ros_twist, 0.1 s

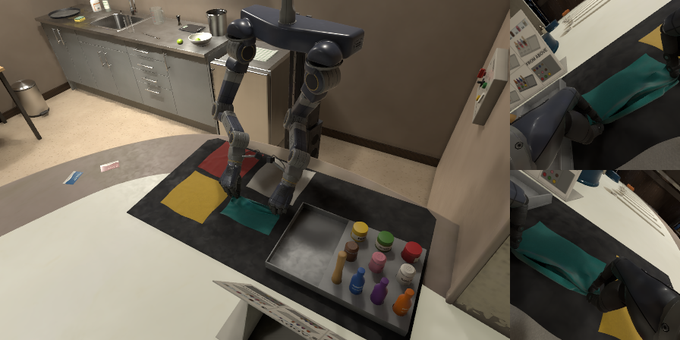R 436 79 20, -2 12 -99, 97 25 2, 0, tips 15 34 124, 18 47 124, 6 45 63, -10 43 56, -22 42 51. L 394 253 20, 4 -11 -99, -98 -22 -2, 0, tips 15 -33 124, 17 -47 124, 6 -45 63, -10 -43 56, -22 -42 51. Base. Camera 1011 797 989, -51 -53 -67, -69 72 -4

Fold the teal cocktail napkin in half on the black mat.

right_twist: {linear: {x: 0.000, y: 0.000, z: 0.000}, angular: {x: 0.00, y: 0.00, z: 0.00}}
right_gripper: {position: 0.000}
right_thumb: {thumb_x: 0.000, thumb_y: 0.000, thumb_z: 0.000}
right_index: {index_x: 0.000, index_y: 0.000, index_z: 0.000}
right_middle: {middle_x: 0.000, middle_y: 0.000, middle_z: 0.000}
right_ring: {ring_x: 0.000, ring_y: 0.000, ring_z: 0.000}
right_little: {little_x: 0.000, little_y: 0.000, little_z: 0.000}
left_twist: {linear: {x: 0.000, y: 0.000, z: 0.000}, angular: {x: 0.00, y: 0.00, z: 0.00}}
left_gripper: {position: 0.000}
left_thumb: {thumb_x: 0.000, thumb_y: 0.000, thumb_z: 0.000}
left_index: {index_x: 0.000, index_y: 0.000, index_z: 0.000}
left_middle: {middle_x: 0.000, middle_y: 0.000, middle_z: 0.000}
left_ring: {ring_x: 0.000, ring_y: 0.000, ring_z: 0.000}
left_little: {little_x: 0.000, little_y: 0.000, little_z: 0.000}
cmd_vel: {linear: {x: 0.000, y: 0.000}, angular: {z: 0.00}}
